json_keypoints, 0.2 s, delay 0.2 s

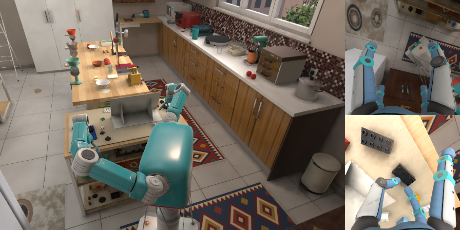R 141 -819 73, 1 0 -100, -61 79 -1, 16, tips 0 -15 123, 92 0 112, 0 15 123, -96 0 108. L 483 33 268, 0 1 -100, 0 -100 -1, 126, tips 0 73 123, 73 0 123, 0 -73 123, -73 0 123. Base. Camera -115 934 1202, 10 -82 -56, -99 -15 4
{"right": {"points": [139.8, -818.9, 192.5, 152.1, -833.3, 72.6, 129.9, -804.8, 72.4], "thumb": [0.0, -15.0, 123.3], "index": [92.2, 0.0, 112.0], "middle": [0.0, 14.5, 123.2], "ring": [-96.0, 0.0, 108.3]}, "left": {"points": [482.6, 31.8, 388.2, 483.3, -40.2, 267.6, 483.0, 105.9, 268.8], "thumb": [0.0, 72.7, 123.1], "index": [72.8, 0.0, 123.1], "middle": [0.0, -72.8, 123.1], "ring": [-72.8, 0.0, 123.1]}, "base": [0.0, 0.0, 0.000]}

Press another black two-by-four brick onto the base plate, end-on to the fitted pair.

{"right": {"points": [138.7, -818.3, 186.2, 151.1, -833.0, 66.3, 128.9, -804.4, 66.0], "thumb": [0.0, -15.3, 123.2], "index": [95.7, 0.0, 108.7], "middle": [0.0, 14.7, 122.8], "ring": [-95.8, 0.0, 108.5]}, "left": {"points": [482.6, 32.0, 387.5, 483.2, -40.0, 266.8, 482.9, 106.1, 268.1]}}
